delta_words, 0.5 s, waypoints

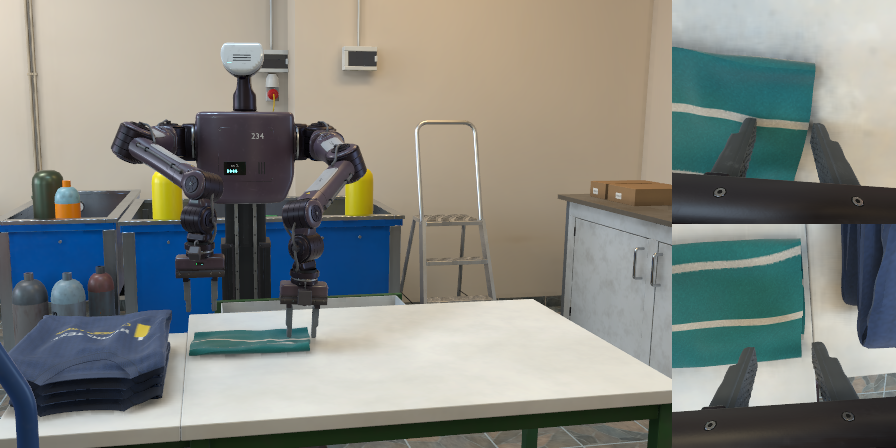R -316 456 1624, 0 100 0, -99 0 -15, 48. L -81 524 1640, -6 100 -1, 99 6 12, 48. Base. Camera 1349, 0 16 99, 100 0 0

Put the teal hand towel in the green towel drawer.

R right 0 close 1 L down 14 close 4 B500500500
